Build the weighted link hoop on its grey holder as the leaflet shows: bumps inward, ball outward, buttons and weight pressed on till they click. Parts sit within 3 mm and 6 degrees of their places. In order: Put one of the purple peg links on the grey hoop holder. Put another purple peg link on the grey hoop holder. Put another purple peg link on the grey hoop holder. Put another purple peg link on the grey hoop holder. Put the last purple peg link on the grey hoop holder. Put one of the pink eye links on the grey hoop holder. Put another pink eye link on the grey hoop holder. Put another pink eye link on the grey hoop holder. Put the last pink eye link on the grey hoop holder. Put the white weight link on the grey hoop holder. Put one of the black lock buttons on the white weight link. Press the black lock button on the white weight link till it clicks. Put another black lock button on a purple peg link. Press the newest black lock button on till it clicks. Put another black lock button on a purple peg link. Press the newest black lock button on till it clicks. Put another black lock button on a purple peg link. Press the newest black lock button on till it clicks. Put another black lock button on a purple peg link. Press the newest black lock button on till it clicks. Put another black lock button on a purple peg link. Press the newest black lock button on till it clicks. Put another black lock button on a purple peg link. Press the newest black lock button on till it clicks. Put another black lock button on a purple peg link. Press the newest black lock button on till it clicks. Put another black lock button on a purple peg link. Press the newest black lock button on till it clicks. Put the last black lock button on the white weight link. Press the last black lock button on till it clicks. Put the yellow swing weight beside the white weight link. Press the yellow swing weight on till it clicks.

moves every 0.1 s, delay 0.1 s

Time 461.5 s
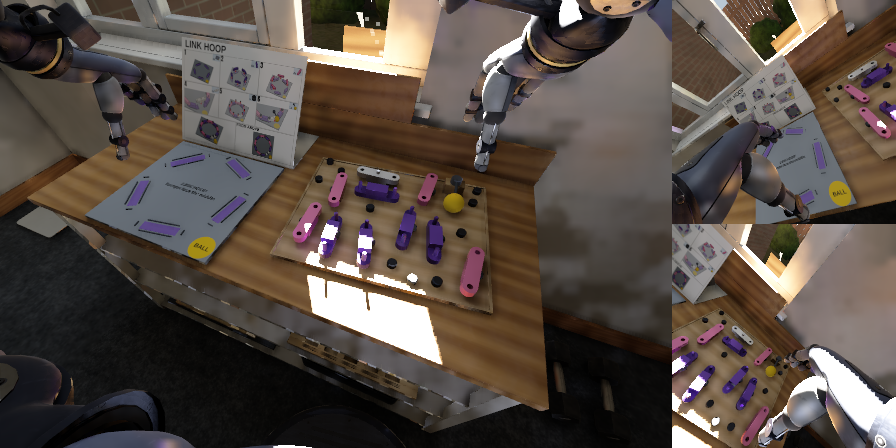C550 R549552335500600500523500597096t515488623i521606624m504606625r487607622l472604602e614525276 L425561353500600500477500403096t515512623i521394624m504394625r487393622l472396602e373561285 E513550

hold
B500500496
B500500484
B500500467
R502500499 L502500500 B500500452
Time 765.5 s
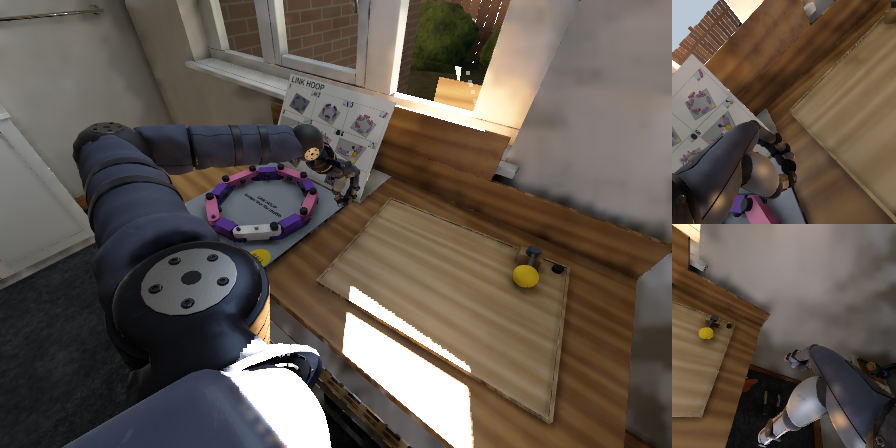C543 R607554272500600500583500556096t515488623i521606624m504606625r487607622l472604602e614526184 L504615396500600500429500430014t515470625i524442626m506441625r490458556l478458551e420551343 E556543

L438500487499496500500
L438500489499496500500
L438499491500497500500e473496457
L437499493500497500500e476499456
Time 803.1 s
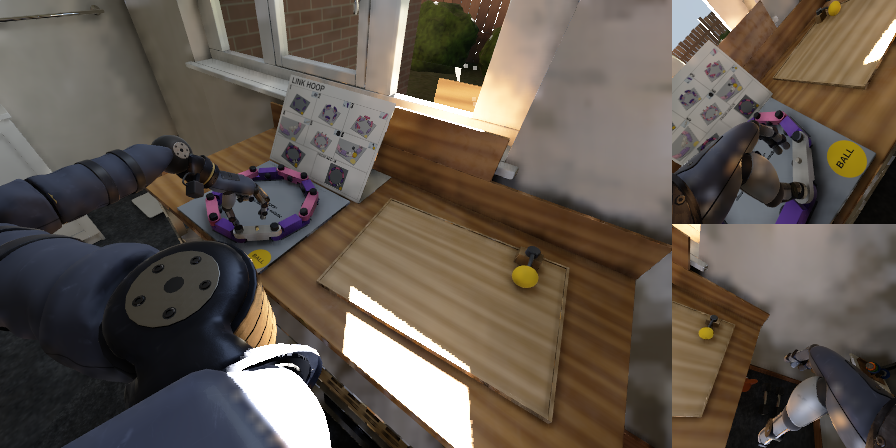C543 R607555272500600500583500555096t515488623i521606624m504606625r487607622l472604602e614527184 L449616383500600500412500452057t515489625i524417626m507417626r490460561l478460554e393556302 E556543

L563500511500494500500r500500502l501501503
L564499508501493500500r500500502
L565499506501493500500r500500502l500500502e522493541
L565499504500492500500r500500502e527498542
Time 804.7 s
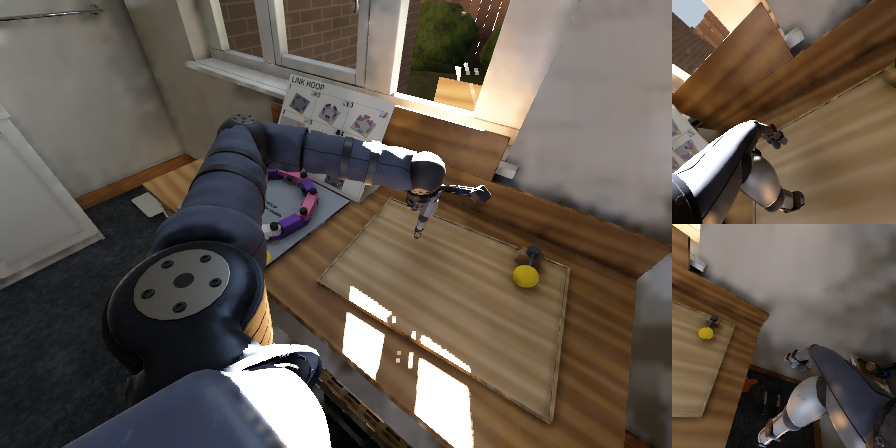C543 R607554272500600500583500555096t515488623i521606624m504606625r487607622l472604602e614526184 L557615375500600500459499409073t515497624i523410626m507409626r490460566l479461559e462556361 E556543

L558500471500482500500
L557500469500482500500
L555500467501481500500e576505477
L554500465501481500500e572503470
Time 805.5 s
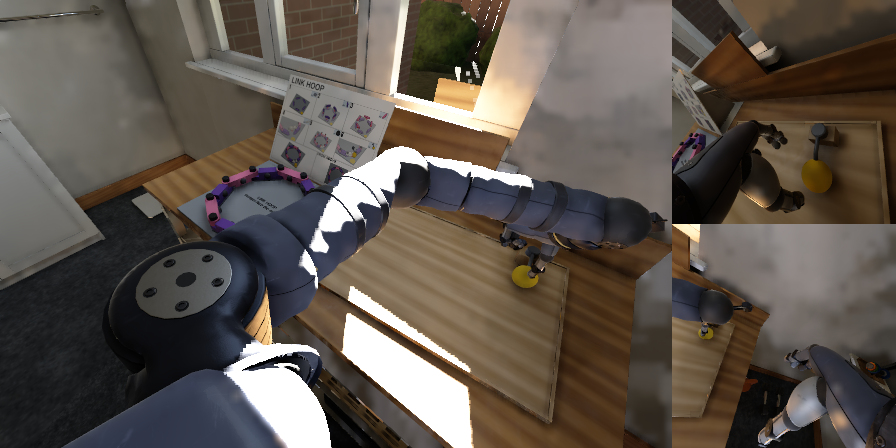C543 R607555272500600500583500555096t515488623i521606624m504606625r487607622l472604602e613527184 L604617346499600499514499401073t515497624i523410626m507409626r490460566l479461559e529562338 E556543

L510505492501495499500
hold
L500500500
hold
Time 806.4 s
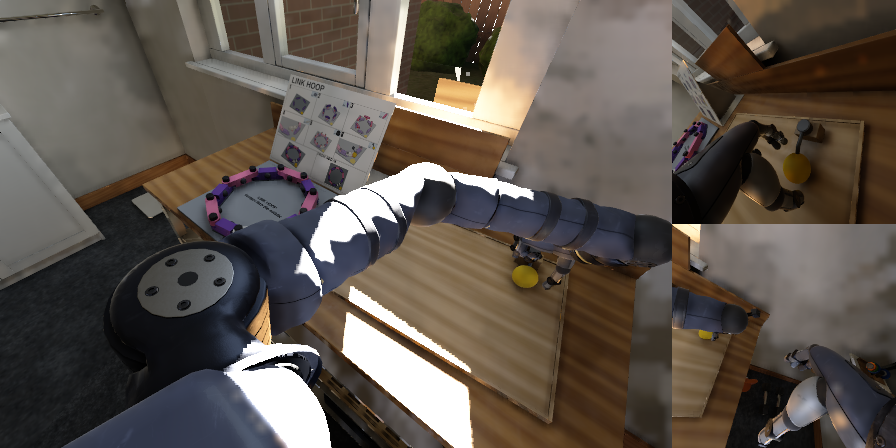C543 R607554272500600500583500556096t515488623i521606624m504606625r487607622l472604602e614527184 L607623344500600500519500402066t515493625i523412626m507413626r490460566l479461559e533565334 E556543

L500518500i500504500m500505500
L500512500t500498500i500504500m500505500
L500506500t500496500i500504500m500505500
Li500504500m500505500
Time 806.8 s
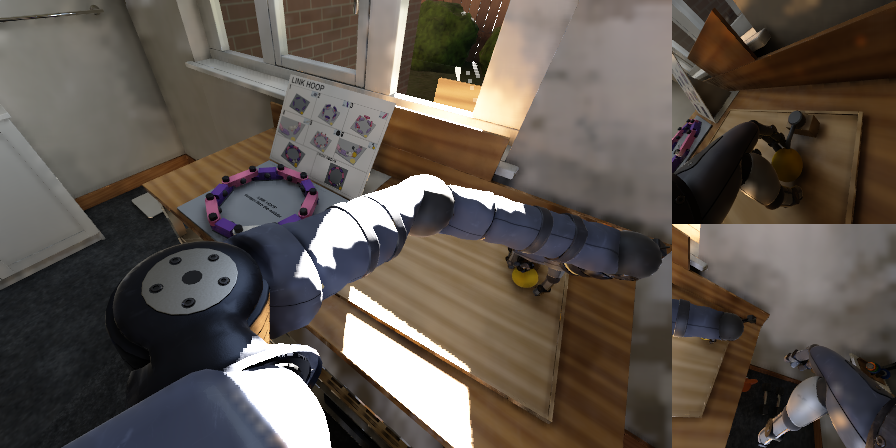C543 R607555272500600500583500555096t515488623i521606624m504606625r487607622l472604602e614527184 L607629344500600500519500402057t515490625i523417626m507419626r490460566l479461559e533568333 E556543

Lt500496500i500504500m500505500
Lt500496500i500505500m500506500
Lt500496500i500505500m500506500
Lt500496500i500505500m500500499
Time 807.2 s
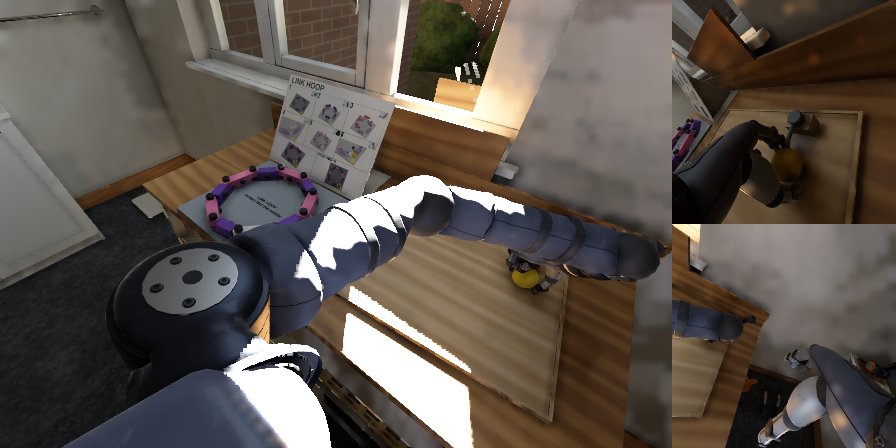C543 R607555272500600500583500555096t515488623i521606624m504606625r487607622l472604602e614527184 L607629344500600500519500402047t515485625i523422626m507424626r490460566l479461559e533568333 E556543

Lt500496500i500506500
Lt500500499i500501500m500502500
Lt500494499i500503499m500505499
Lt501489499i500506499m500508499r500500497l501499498
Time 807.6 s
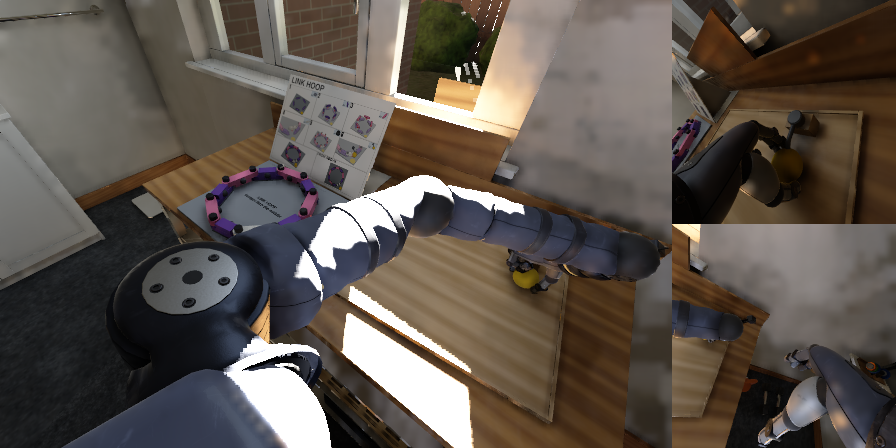C543 R607555272500600500583500555096t515488623i521606624m504606625r487607622l472604602e614527184 L607629344500600500519500402044t515484624i523425626m507425625r490460566l479461559e533568333 E556543

L500499499t501485498i500507498m500507498
L500494500i499507499r500500497l501500497
L500488500t501485497i499508498m499508498r500500497l500500498
L500480500i499508499r500500497l500500498
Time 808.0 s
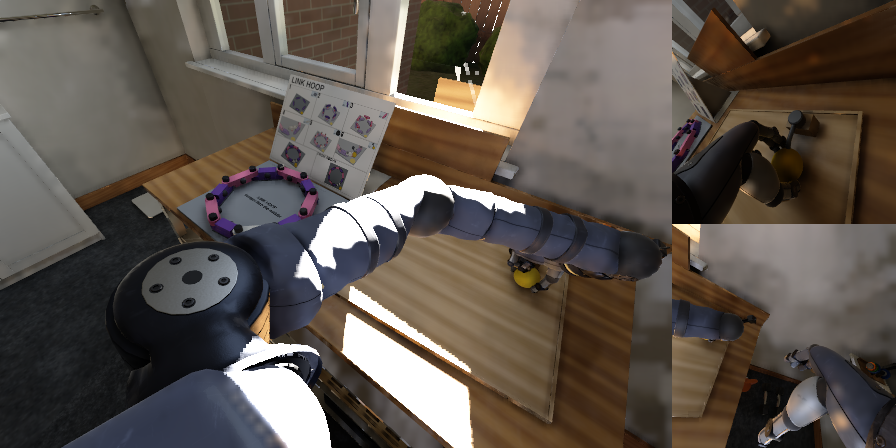C543 R607555272500600500583500555096t515488623i521606624m504606625r487607622l472604602e614527184 L607627344500600500519500402042t515483624i524426625m507427625r490460562l479461557e533568333 E556543

L500475500r500500497l500500498
L500481500
L499492500r500499497l500499498
hold
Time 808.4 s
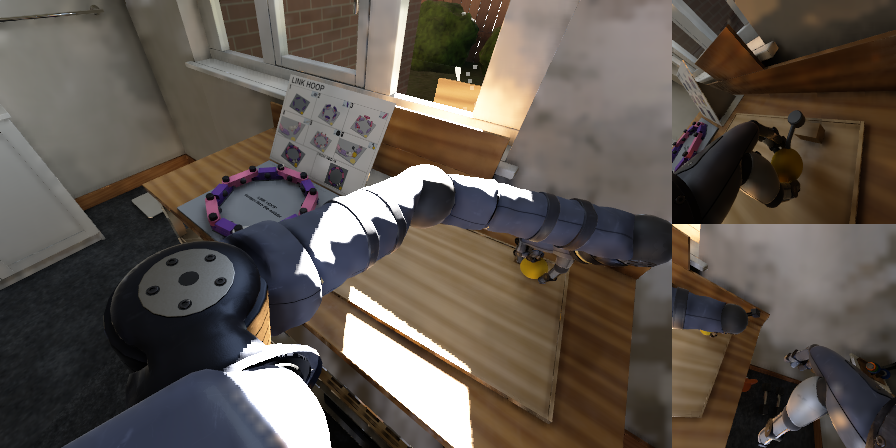C543 R607554272500600500583500556096t515488623i521606624m504606625r487607622l472604602e614527184 L607620344500600500519500402041t515483624i524426625m506427625r490460559l479461554e533564334 E556543

Ll500499498
hold
Lr499499499l500499498
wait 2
L496489503t500485498r500498499e495490506
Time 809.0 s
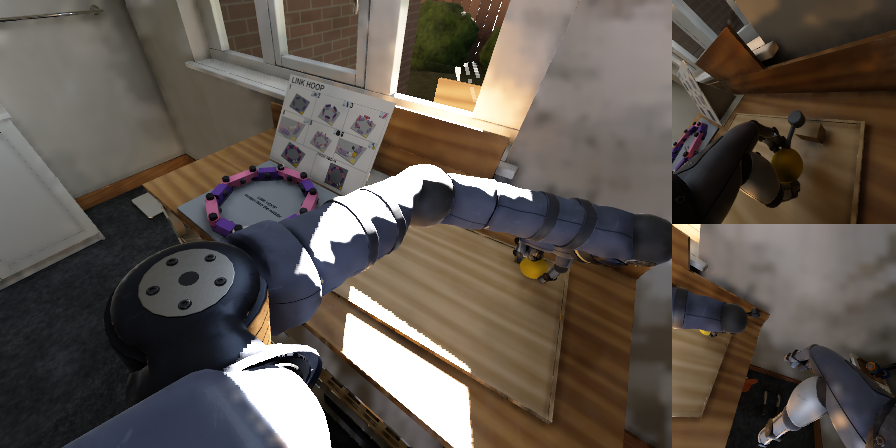C543 R607555272500600500583500556096t515488623i521606624m504606625r487607622l472604602e614527184 L607620344500600500519500402041t515483624i524426625m506427625r490459556l478459551e533564334 E556543

L489480508500500499500
L472480519500499499500
L455488528499498499500
L446495534499497500500
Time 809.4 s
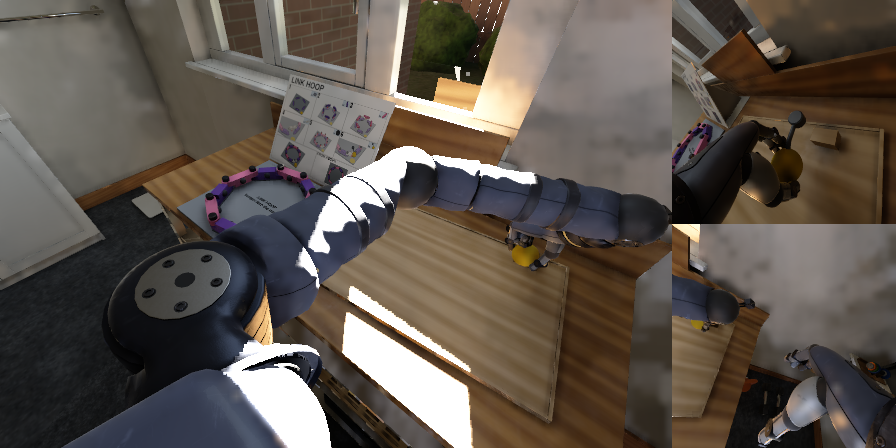C543 R607554272500600500583500556096t515488623i521606624m504606625r487607622l472604602e613527184 L596613351501600500520500402041t515483624i524426625m506427625r490457556l478458551e522560345 E556543

L444498533499496500500e446499532
L443499529500496500500e446498527
L442499526500496500500e443497523
L440500524500495500500e444497518
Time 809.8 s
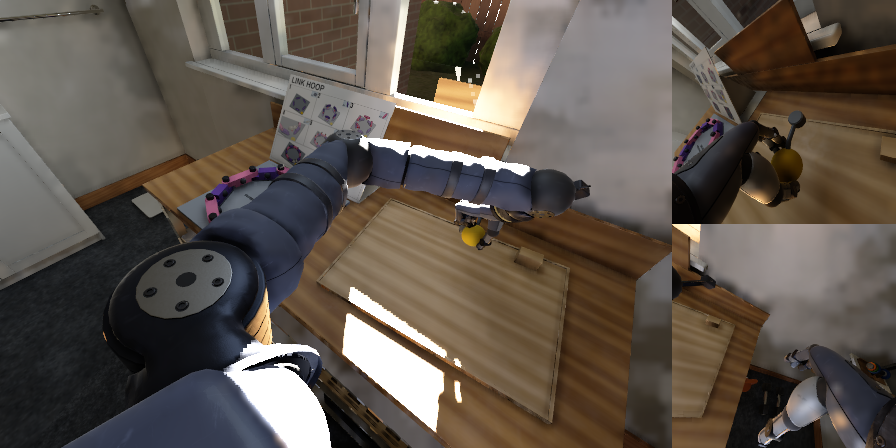C543 R607555272500600500583500556096t515488623i521606624m504606625r487607622l472604602e614527184 L572613364502600500525499403041t515483624i524426625m506427625r490457556l478458551e499560357 E556543

L440499522500495500500e441496514
L439499519500494500500e442496509
L439499516500494500500
L438499513499493500500
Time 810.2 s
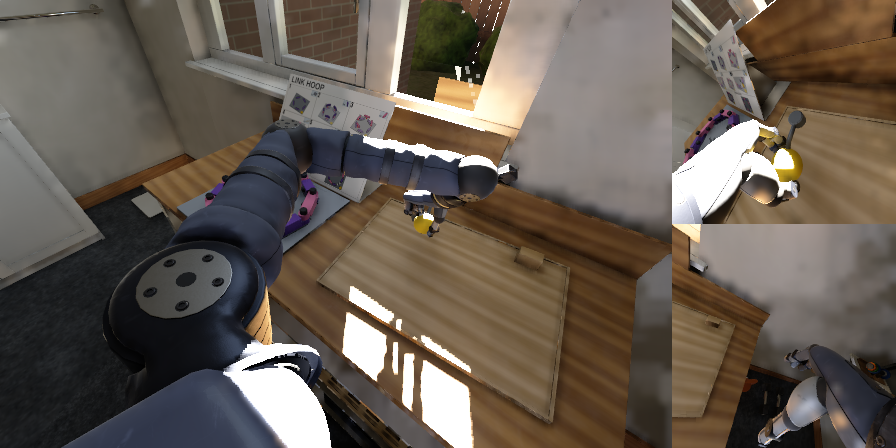C543 R607554272500600500583500556096t515488623i521606624m504606625r487607622l472604602e614527184 L550613372503600500532499405041t515483624i524426625m506427625r490457556l478458551e480559361 E556543

L437499510499493500500
L437499507500492500500
L436499504500492500500
L436499500500491499500
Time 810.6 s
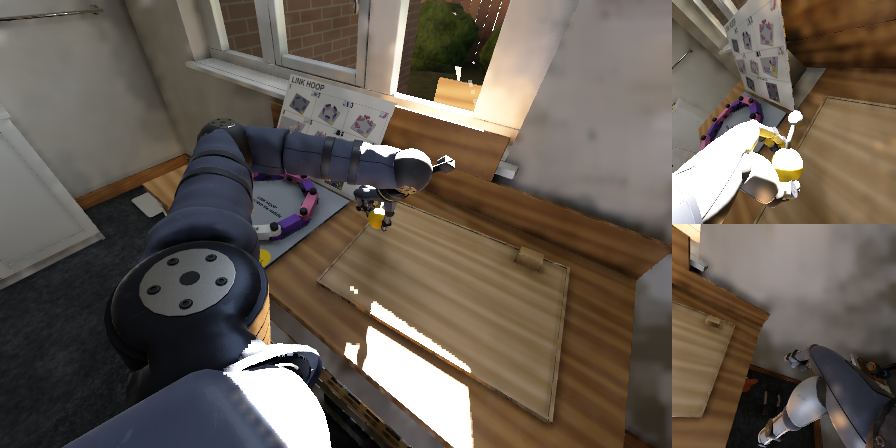C543 R607554272500600500583500556096t515488623i521606624m504606625r487607622l472604602e614527184 L519613376504600500544498410041t515483624i524426625m506427625r490457556l478458551e448557357 E556543

L437499497500491499500
L437499494500491500500
L437499492500490500500
L437499488500490500500e449489462
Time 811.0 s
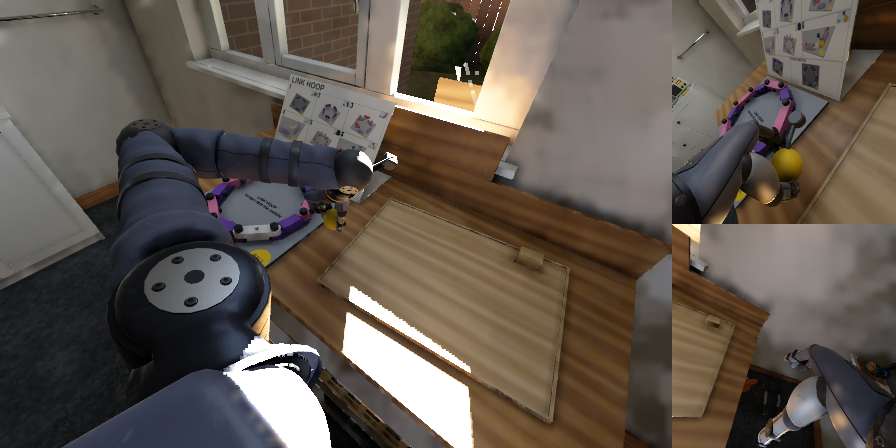C543 R607554272500600500583500556096t515488623i521606624m504606625r487607622l472604602e614527184 L492613375505600501556498417041t515483624i524426625m506427625r490457556l478458551e424552346 E556543

L438499486500490500500e453490457
L439499483500490500500e456491452
L439501481500489500500
L443507480500489499500
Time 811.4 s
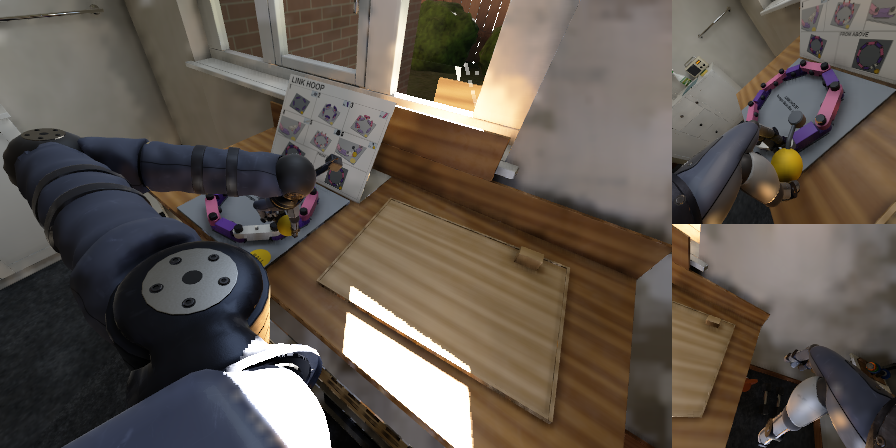C543 R607554272500600500583500556096t515488623i521606624m504606625r487607622l472604602e614527184 L466613368506600502568497426041t515483624i524426625m506427625r490457556l478458551e405547325 E556543

L449515480500491500500
L467520487500494500500e488495473
L486521494t502485497m501507498
L498514500
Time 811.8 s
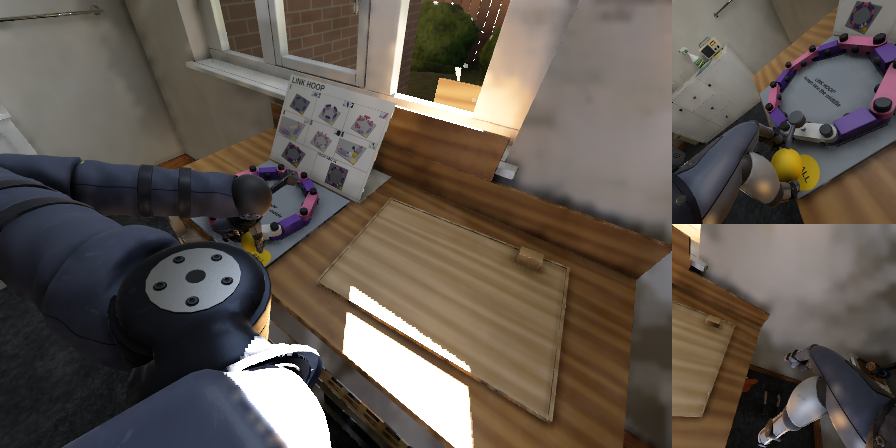C543 R607554272500600500583500556096t515488623i521606624m504606625r487607622l472604602e614527184 L451621363507600502574497433041t515483624i524426625m506427625r490457556l478458551e398544313 E556543

L500505500
hold
hold
hold
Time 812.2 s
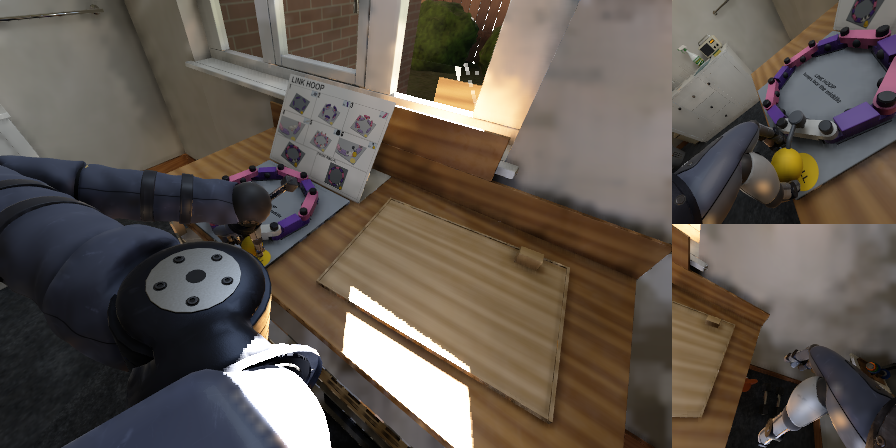C543 R607554272500600500583500556096t515488623i521606624m504606625r487607622l472604602e614527184 L451622362506600502574497433041t515483624i524426625m507427625r490457556l478458551e398544313 E556543

hold
hold
hold
L500505500500499500500
L500510501501498500500
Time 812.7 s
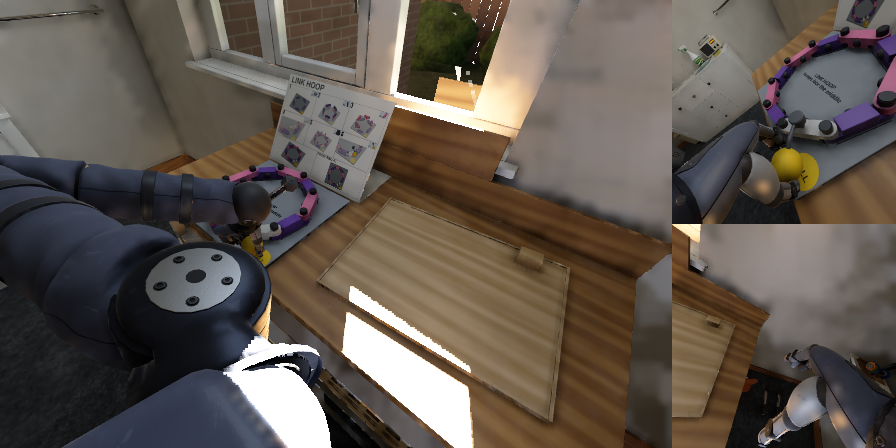C543 R607554272500600500583500556096t515488623i521606624m504606625r487607622l472604602e614527184 L451622362506600502574497433041t515483624i524426625m507427625r490457556l478458551e398544313 E556543

L500509501501498500500
L500505500
L500504499
L500504499
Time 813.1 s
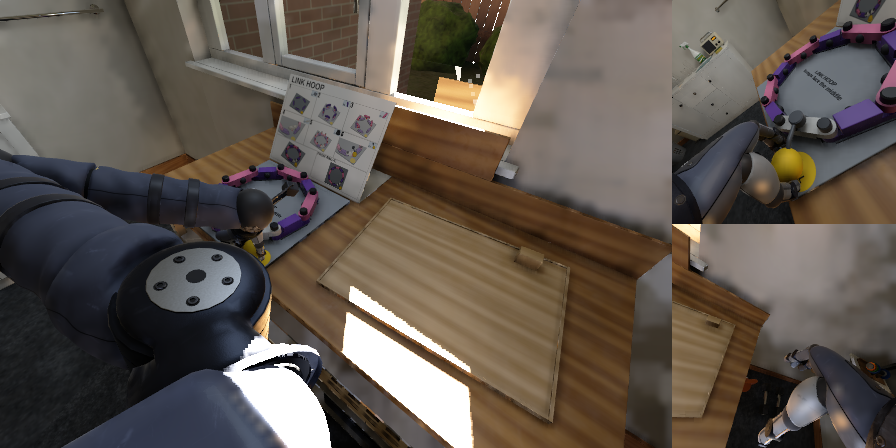C543 R607554272500600500583500556096t515488623i521606624m504606625r487607622l472604602e614527184 L451626363506600503576497435041t515483624i524426625m507427625r490457556l478458551e399545315 E556543

L500504500
hold
L500501500
hold
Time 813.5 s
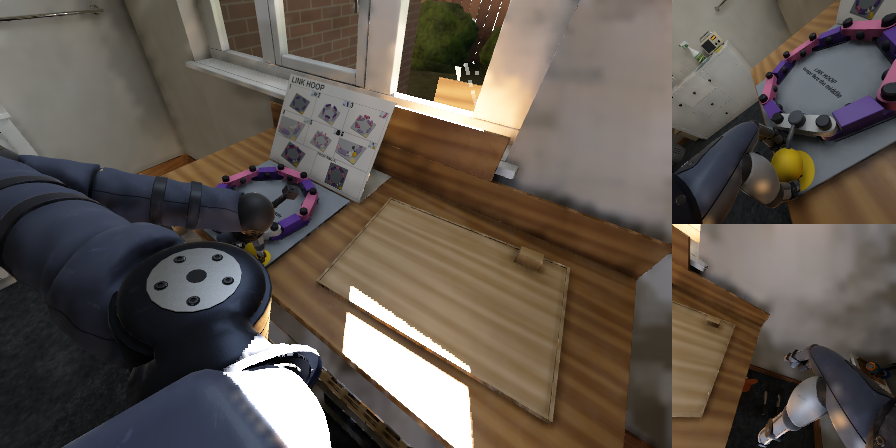C543 R607554272500600500583500556096t515488623i521606624m504606625r487607622l472604602e614527184 L451628363506600503576497435041t515483624i524426625m507427625r490457556l478458551e400545316 E556543

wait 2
Lt501492499i499504499m500504499
L501498500t500499500i500500501m500501500
L501497500t500501500i500498500m500499500
L500495500t500502500i500497500m500497500
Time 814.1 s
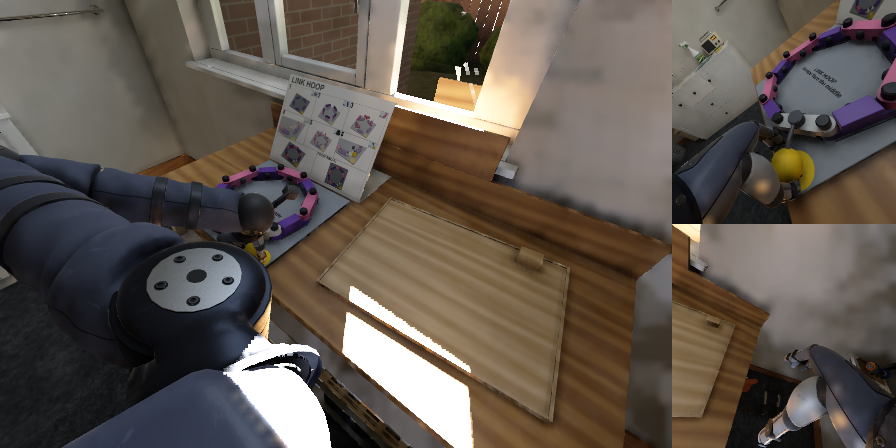C543 R607554272500600500583500555096t515488623i521606624m504606625r487607622l472604602e614527184 L451628363506600503576497435043t516484624i524425626m507427625r490457556l478458551e400545317 E556543

L500487499t500503500i500496500m500496500
L500479499t500507500i500492500m500492500r500501502l500501501
L500476500t500505500i500494500r500503503l501502505
L499479503t500502500r500501505l500501504
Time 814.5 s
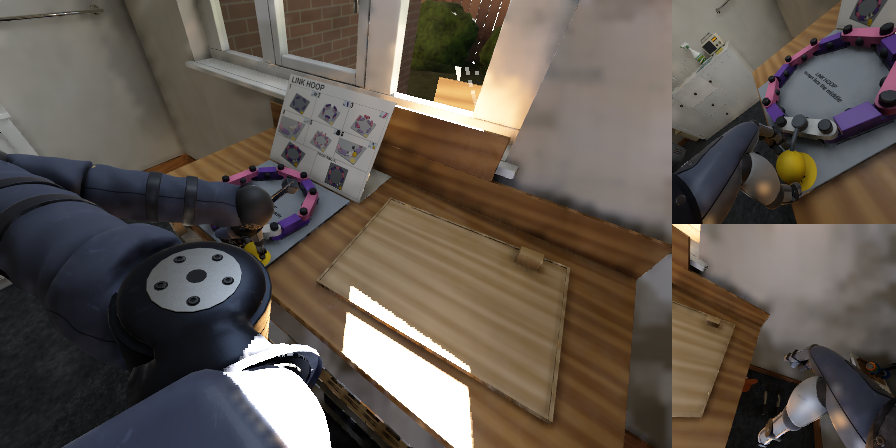C543 R607554272500600500583500555096t515488623i521606624m504606625r487607622l472604602e614527184 L451621363506600503576497435056t515489624i524418626m507419625r490458557l478459551e398544313 E556543

L494488516499500501500m499498500r500501503l500501503e500502499
L490497530498500502500r500500502l501501504e502503507
L488501538498500503500r500500502l501501504e506504514
L487500539499500503500r500500502
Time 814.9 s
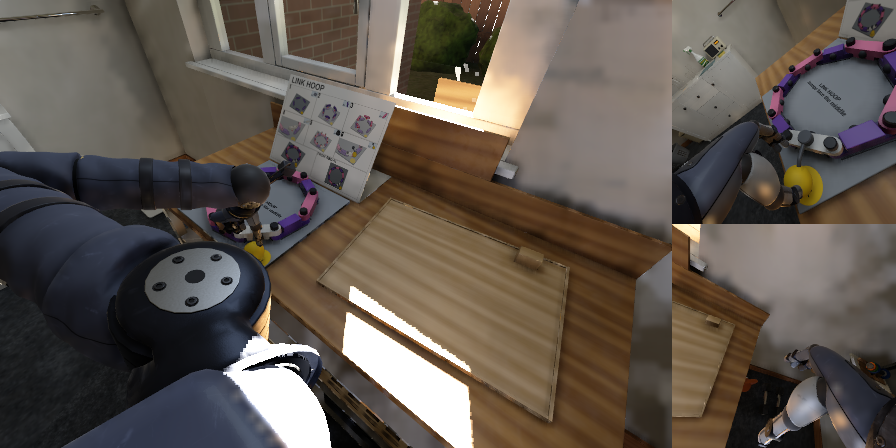C543 R607554272500600500583500556096t515488623i521606624m504606625r487607622l472604602e614527184 L449617369505600502576497435059t515490624i524417626m506416625r490459561l478461556e398544314 E556543

L487499538499500503500r500500502
L487499535499500503500r500500502l500500501
L492500522r500500502
Lr500500502
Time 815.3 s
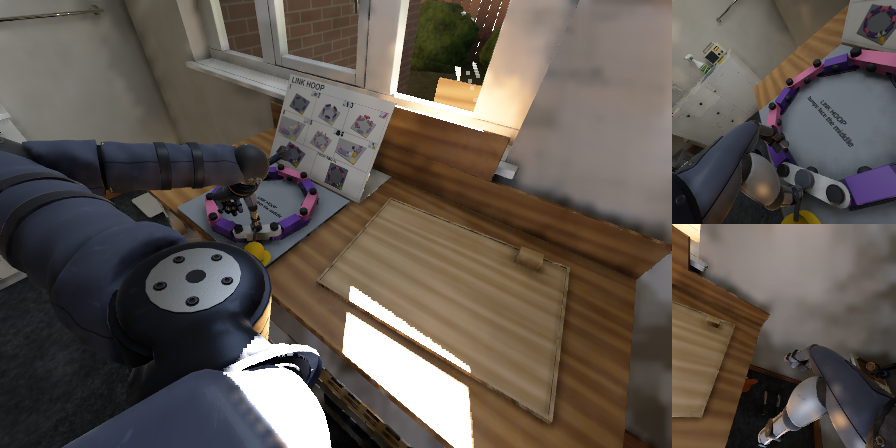C543 R607554272500600500583500555096t515488623i521606624m504606625r487607622l472604602e614527184 L443617386500600499576499435059t515490624i524417626m506416625r490459564l479461559e402545321 E556543

hold
hold
hold
hold
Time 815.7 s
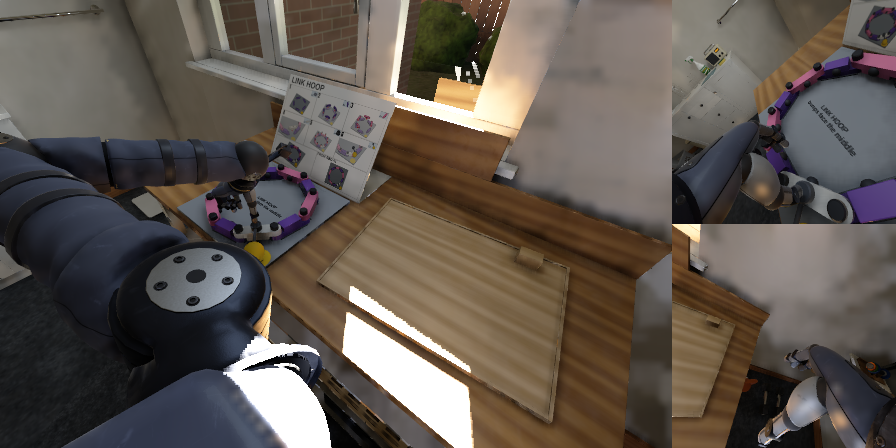C543 R607554272500600500583500555096t515488623i521606624m504606625r487607622l472604602e614527184 L443617387500600500576500435059t515490624i524417626m506416625r490459565l478461559e402545321 E556543

L500499500
L499498500501500500500
L499500500
L500504500
L500505500
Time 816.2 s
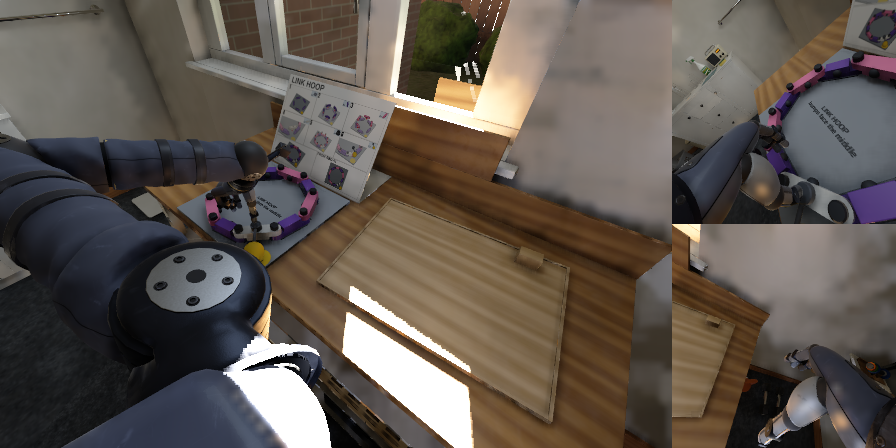C543 R607554272500600500583500555096t515488623i521606624m504606625r487607622l472604602e614527184 L442617387500600500576500435059t515490624i524417626m506416625r490459565l478461559e402545321 E556543

L500503500
L500501500
hold
hold
hold
